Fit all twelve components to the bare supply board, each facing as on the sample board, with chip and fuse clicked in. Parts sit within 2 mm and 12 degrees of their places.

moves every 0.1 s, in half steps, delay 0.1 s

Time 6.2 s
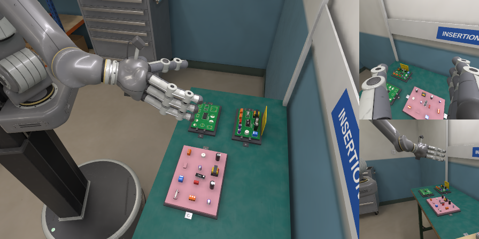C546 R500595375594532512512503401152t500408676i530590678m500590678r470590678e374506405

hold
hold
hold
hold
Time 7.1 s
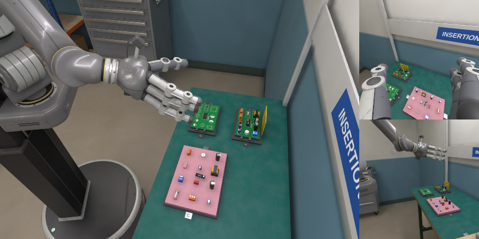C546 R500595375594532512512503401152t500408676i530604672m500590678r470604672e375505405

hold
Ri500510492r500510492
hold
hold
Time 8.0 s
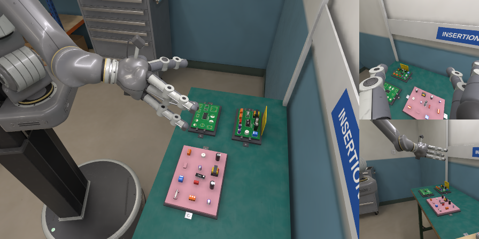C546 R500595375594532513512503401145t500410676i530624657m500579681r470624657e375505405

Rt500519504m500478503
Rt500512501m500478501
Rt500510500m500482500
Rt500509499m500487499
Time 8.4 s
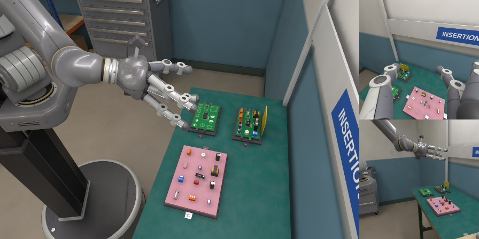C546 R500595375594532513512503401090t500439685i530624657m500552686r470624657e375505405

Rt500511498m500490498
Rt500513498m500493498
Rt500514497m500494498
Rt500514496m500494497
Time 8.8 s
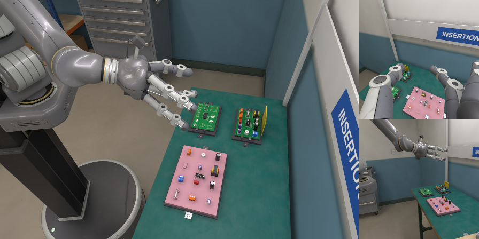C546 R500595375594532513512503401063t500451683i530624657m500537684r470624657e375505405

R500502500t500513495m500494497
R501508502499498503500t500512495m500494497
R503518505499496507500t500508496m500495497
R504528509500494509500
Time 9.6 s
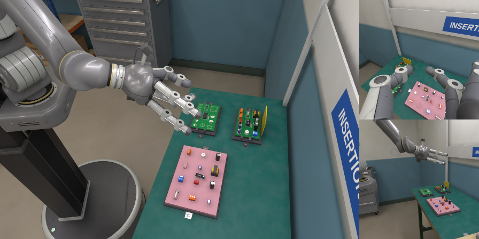C546 R501604378590541518518504402032t500471676i530624657m500526678r470624657e380505402

R500564513498484519500e535510467
R496572515497484521500e536514460
R494574514497482521500e537516457
R492576515498482523500e540518454
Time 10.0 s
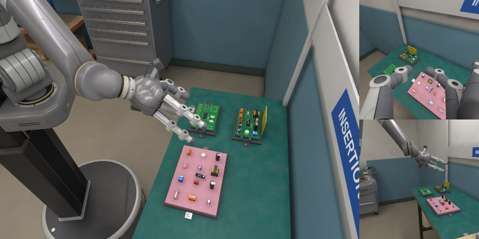C546 R501619381580554527529505404032t500471676i530624657m500526678r470624657e388508394

R490576512498482523500e538520450
R489574510497480521500e536524447
R488572508498480519500e535528443
R489568505497482517500e531532440
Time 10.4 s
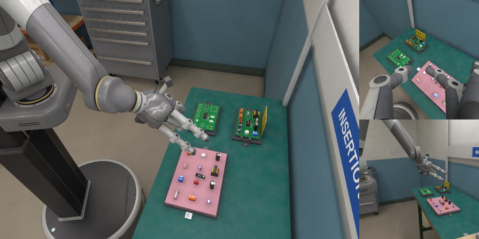C546 R498637385565567537542510410032t500471676i530624657m500526678r470624657e397513383

R490564503496482515500e526534439
R493560499496482511500e522538436
R498554496497484508500e518542436
R503548492496484506500e511542437
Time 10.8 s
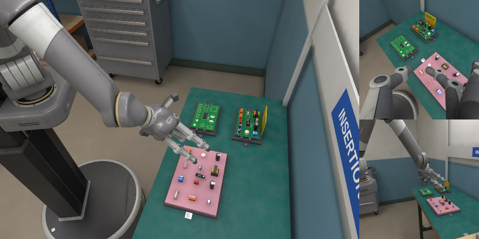C546 R496652385551574544553513416032t500471676i530624657m500526678r470624657e404521369

R506542490495486503500e507544437
R510536488496488500500e502544439
R515530486496490497500e498546441
R520524481496492495500e494546443
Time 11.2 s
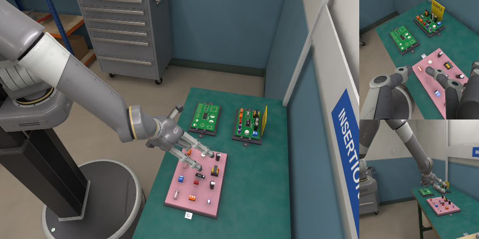C546 R497661384544576547562512422032t500471676i530624657m500526678r470624657e406531355

R523518480496494493500e492544446
R525514479496496491500e487542451
R527510478495498489500e485542456
R524506477497498490500e484540459
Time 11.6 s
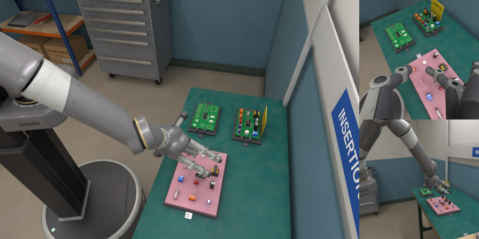C546 R503666379546576547566506426032t500471676i530624657m500526678r470624657e404541343

R524502477497500490500e484536463
R523500478497502490500e485532469
R521498479497502490500e485528474
R518498482498500492500e488524479
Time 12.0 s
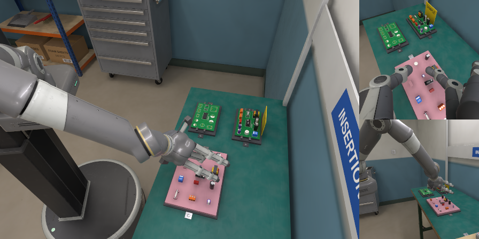C546 R508667374551573545567499426032t500471676i530624657m500526678r470624657e401549335

R513498485499500494500e489520483
R509498491500502496500e492514488
R506498495498502496500e495508494
Re496504497
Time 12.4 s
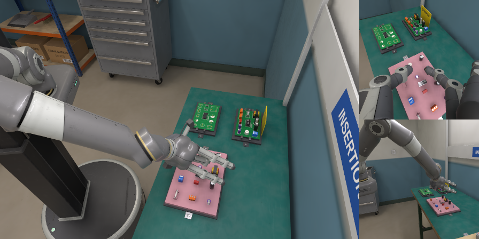C546 R512666371555571545566495425032t500471676i530624657m500526678r470624657e399553331

R500500500
hold
hold
R500504500t500503500m500498500
R498512501t500505500m500495500
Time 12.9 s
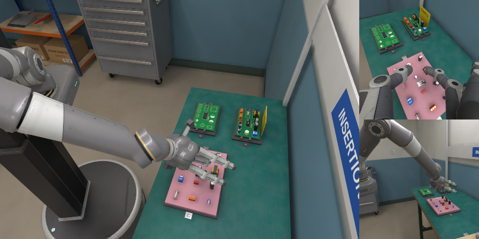C546 R512666370556570544566494425032t500471676i530624657m500526678r470624657e398554331

R498528501t500505500
R496540502t500501500m500499500
R496548500t500509497i500498502m500488496r500498502
R496550500t500502500i500501499m500498500r500501499
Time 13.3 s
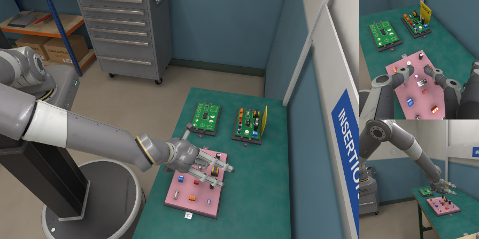C546 R512672370556570544566494425023t500476676i530624657m500522678r470624657e400558329

R496548500t500508497i500497502m500488496r500497502
R498544501t500498501i500501499m500504502r500501499
R500530500
R500516500
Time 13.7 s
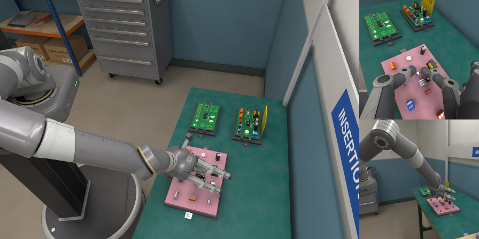C546 R511683370556570544566495425010t500481674i530622659m500514676r470622659e401567325

hold
R498502501
hold
R500500500
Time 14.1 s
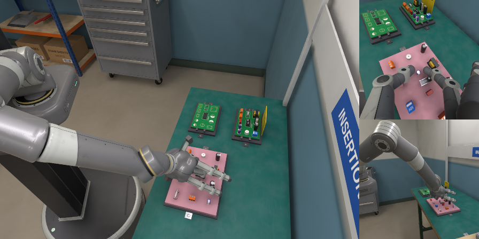C546 R511685370556570544566494425019t500478676i530625657m500520678r470625657e402569325

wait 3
R500506500
R503512501
R503518501
R500520500
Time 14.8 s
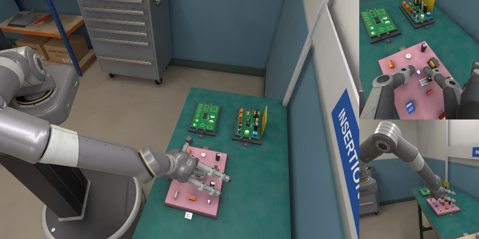C546 R511686370556570544566495425019t500478676i530625657m500520678r470625657e402570324

R500518500
R500514500
R500508500
hold
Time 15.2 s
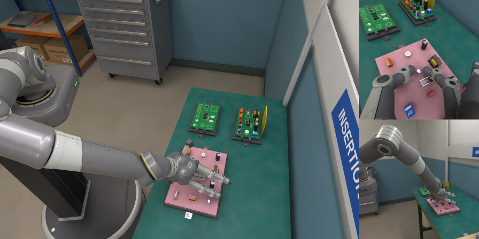C546 R511690371556570544566494425019t500478676i530625657m500520678r470625657e403573323

hold
Rt500504500m500496500
Rm500495500
Rt500504500m500495500
Rt500504500m500495500
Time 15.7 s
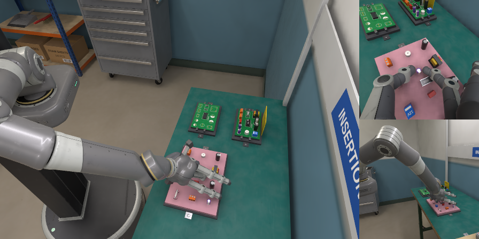C546 R511691370556570544566494425014t500480676i530625657m500518678r470625657e403573323

Rt500504500m500495500
Rt500499500m500499499
Rt500503499i500498502m500494497r500498502
Rt500507497i500493506m500488495r500493506
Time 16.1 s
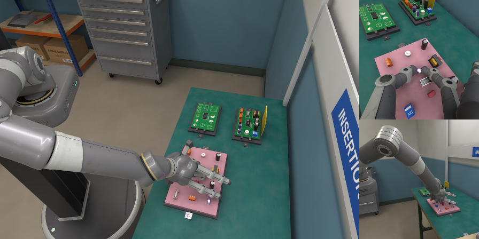C546 R511690370556570544566494425009t500482676i530625657m500515679r470625657e403573323

Rt500510496m500486494
R500496500i500492506r500492506
R500490500i500492506m500487495r500492506
R500476500i500492506r500492506
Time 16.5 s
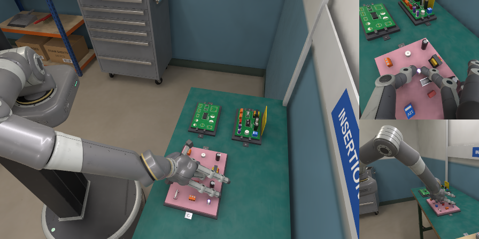C546 R511690370556570544566494425007t500483675i530618663m500513677r470618663e403573323

R500464500i500492505r500492505
R499456503500502500500i500492505r500492505
R498458510501506502500i500492505r500492505
R499470525500516500500i500492505r500492505
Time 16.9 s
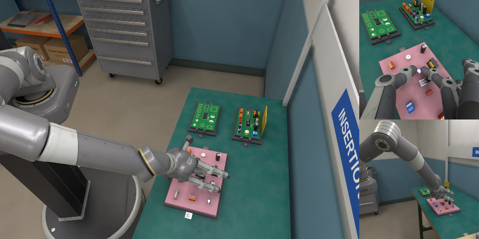C546 R511683371556570544566494425007t500483675i530608670m500513677r470608670e402567325

R500482540500528500500i500492504r500492504
R498492550500538500500
R495498558500542500500
R495500563500544500500i500496501r500496501e537498516
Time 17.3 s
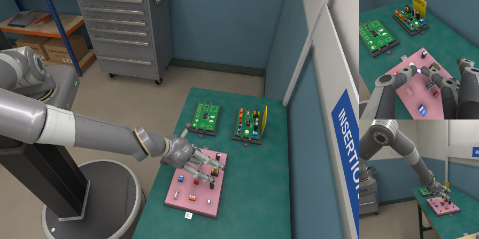C546 R511678378563571532549495413007t500483675i530598675m500513677r470598675e401562327

R496500564500546500500e566486539
R497500566500546500500e585474561
R497500566497548499500e598482573
R499500567497550499500e601498575
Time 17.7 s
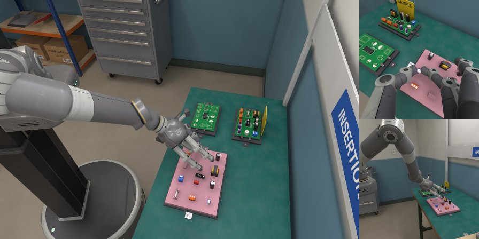C546 R510678392570571509517496402007t500483675i530594676m500513677r470594676e414559335

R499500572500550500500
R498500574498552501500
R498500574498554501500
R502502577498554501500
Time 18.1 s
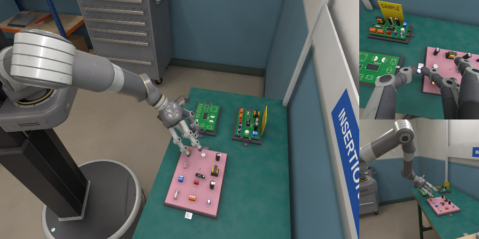C546 R509678406568571481478495403007t500483675i530594676m500513678r470594676e436560354

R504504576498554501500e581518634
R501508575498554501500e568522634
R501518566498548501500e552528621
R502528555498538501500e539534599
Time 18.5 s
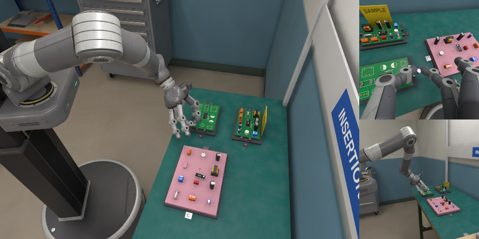C546 R508679422555571455441495419007t500483675i530594676m500513678r470594676e453563382

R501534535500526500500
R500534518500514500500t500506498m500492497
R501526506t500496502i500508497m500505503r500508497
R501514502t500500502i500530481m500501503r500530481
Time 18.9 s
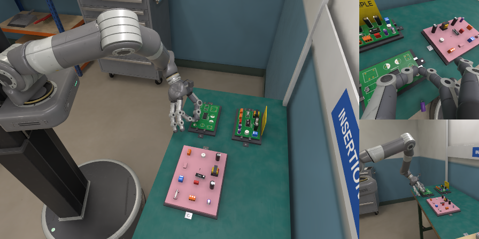C546 R508686430544570444425494434000t500487674i530594676m500506675r470594676e459570398

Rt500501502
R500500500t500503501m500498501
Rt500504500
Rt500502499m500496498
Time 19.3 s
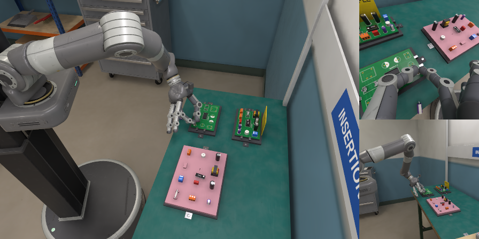C546 R508688430544570444425494434000t500487676i530622659m500508678r470622659e460572399

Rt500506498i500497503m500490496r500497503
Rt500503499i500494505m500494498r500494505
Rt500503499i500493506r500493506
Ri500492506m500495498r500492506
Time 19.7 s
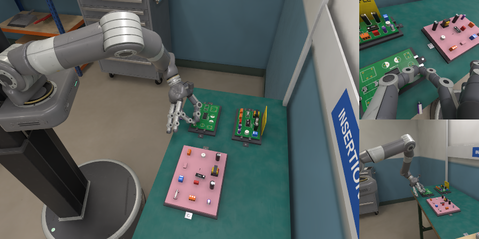C546 R508688430544571444425494434000t500488676i530620661m500507678r470620661e460572399

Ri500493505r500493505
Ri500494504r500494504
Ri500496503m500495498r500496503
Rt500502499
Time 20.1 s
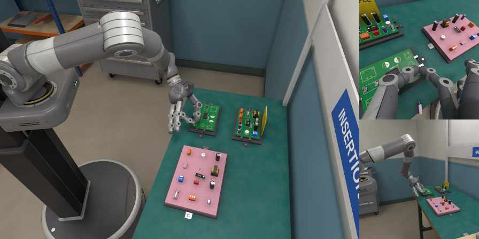C546 R508688430544571444425494434000t500488676i530612666m500507678r470612666e460572399

R498500501i500499501m500496498r500499501
R496498502499500498500t500498499i500505497m500502499r500505497
R491496509496500495500t500492500i500511492m500510500r500511492
R482494518490498489500t500490500i500512490m500512500r500512490
R469494528487496482500t500492500
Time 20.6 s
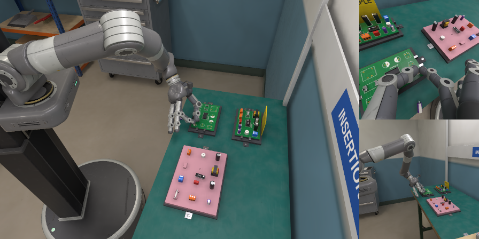C546 R507687431545569443425494434001t500486676i530616664m500510678r470616664e460571401

R458498536481496476500
R451502542478496473500e499518621
R450506544477496471500t500500501i500501499r500501499e491528631
R453510541478496473500t500501500e483536633
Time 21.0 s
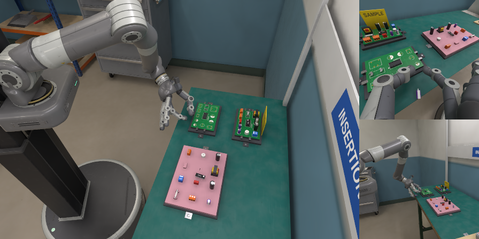C546 R499686438558552437427499432018t500478676i530624657m500519678r470624657e460572421

R461516534481496476500t500501500e480544614
R472524525487498482500e482546587
R484528512493500490500
R494522505
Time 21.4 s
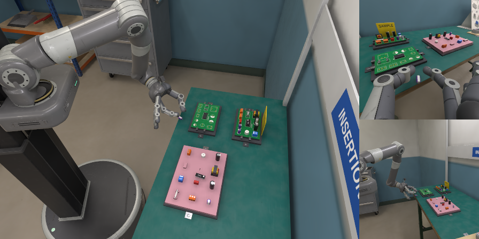C546 R491690446568532434429502429018t500479676i530624657m500520678r470624657e456581445

R498516501
R500508500500500500500
hold
hold
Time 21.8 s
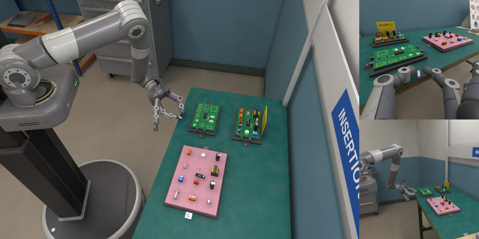C546 R490693446568530433429503429018t500479676i530624657m500520678r470624657e455584449

hold
R500500500
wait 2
R500504500498498501500
R500510500
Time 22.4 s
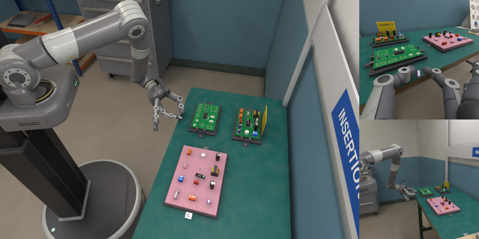C546 R490693446568530433429503429018t500479676i530624657m500520678r470624657e455584449

R499516498
R499516498
R500514500
R500512500
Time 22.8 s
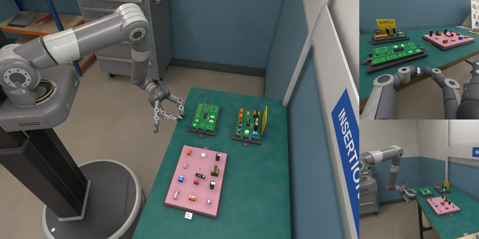C546 R490697446568530433430502429018t500479676i530624657m500520678r470624657e455587450

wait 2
R500500500
hold
Rt500504500m500496500
Rt500505500m500495500
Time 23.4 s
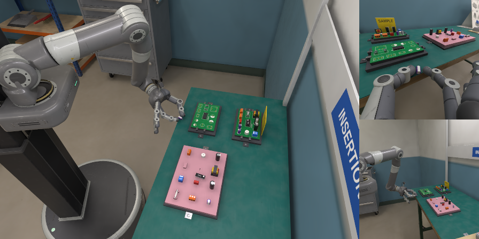C546 R490698446568530433430502429018t500479676i530624657m500520678r470624657e455589451

Rt500505500m500495500
Rt500505500m500495500
Rt500505500m500495500
Rt500501499m500498499
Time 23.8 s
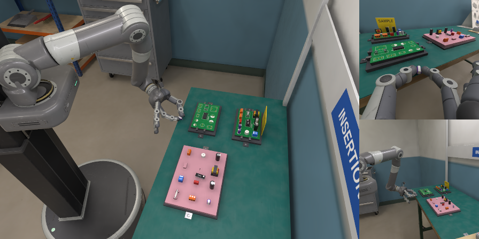C546 R490698446568530433430502429009t500483676i530624657m500515678r470624657e455589451

Rt500504498i500497503m500494497r500497503
Rt500505497i500494505m500492496r500494505
Rt500506498i500493506m500492497r500493506
Ri500492506m500492497r500492506
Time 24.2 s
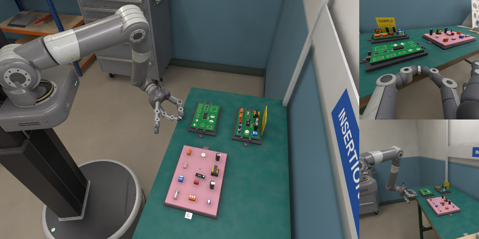C546 R490698446568530433430502429006t500484676i530622659m500514678r470622659e455589450

Ri500492506r500492506
Ri500492506r500492506
Ri500492505r500492505
Ri500492505r500492505
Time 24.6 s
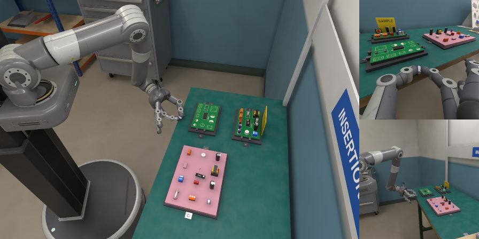C546 R490698446568530433430502429006t500484676i530613666m500514678r470613666e455589450

R502498499i500492505r500492505
R504496498i500492504r500492504
R506494495i500493504r500493504e506500486
R509494491e507498483
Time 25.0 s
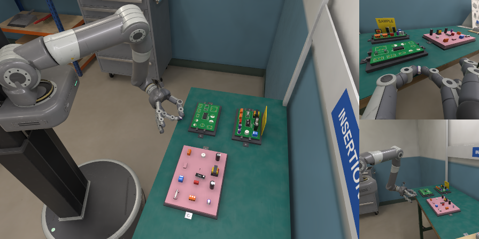C546 R490698446568530433430502429006t500484676i530603672m500514678r470603672e455588450

R512494488
R513494489
R507498492
hold
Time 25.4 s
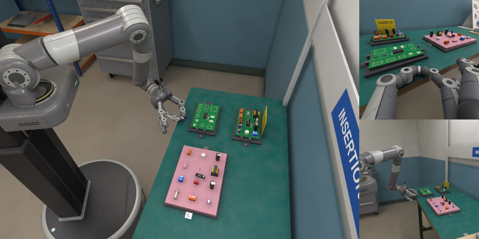C546 R493696444568530434430502429006t500484676i530599674m500514678r470599675e456587447

hold
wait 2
R500498500
hold
R500494500
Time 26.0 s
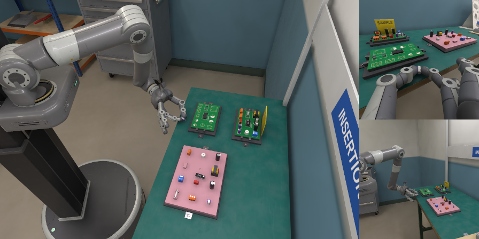C546 R493696444568530433430502429006t500484676i530599675m500514678r470599675e456587447

R501490497497498499500
R502484495496492500500
R504480494491486500500
R505476491481476502500e501490493
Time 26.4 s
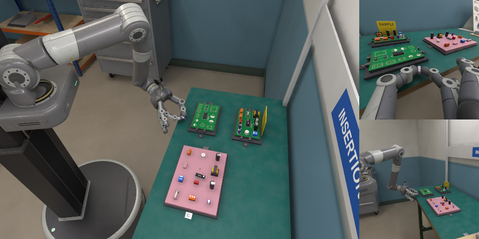C546 R493694443570529435432501427006t500484676i530599675m500514678r470599675e456585447

R504476489469464509500
R506478486453456518500i500499500r500499500
R509480482441452524500t500506498i500498501m500491497r500498501e506494477
R511484481435452527500t500507497i500497501m500490496r500497501e513494458
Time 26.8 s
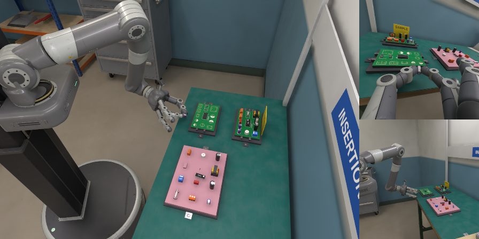C546 R495689441584521449454477414006t500484676i530598675m500514678r470598675e456583444

R513490480433452531500e515488444
R515494480434452530500i500498501r500498501e512478438
R515496480437454531500
R516496479439456530500
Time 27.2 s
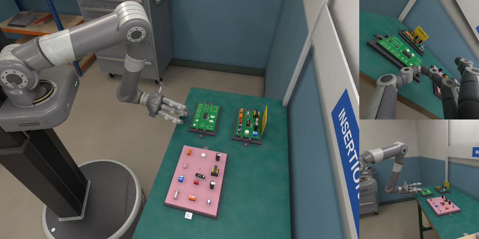C546 R498686437594521473495429430005t500485676i530595676m500514678r470595676e459579433

R516496479440456527500
R517496480440456527500
R516494483441458529500
R514494484439458530500
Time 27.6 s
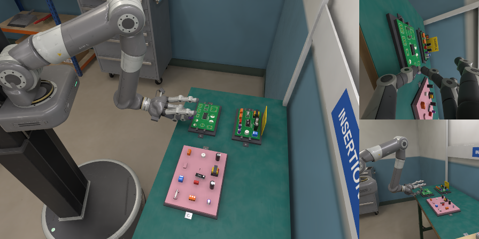C546 R502686433594533492530408474005t500485676i530595676m500514678r470595676e457567427

R514496487440456532500
R514496489442456533500
R513494489445456533500
R510494493448454534500
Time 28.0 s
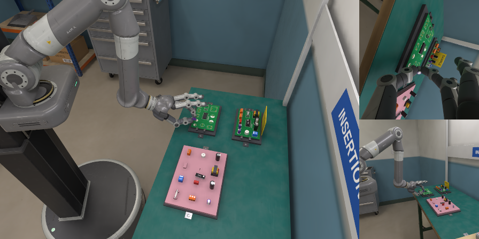C546 R505685430585552503549418530005t500485676i530595676m500514678r470595676e448550430

R509496496451450537500
R507496496456450537500
R505496497461450534500
R504498498466450535500
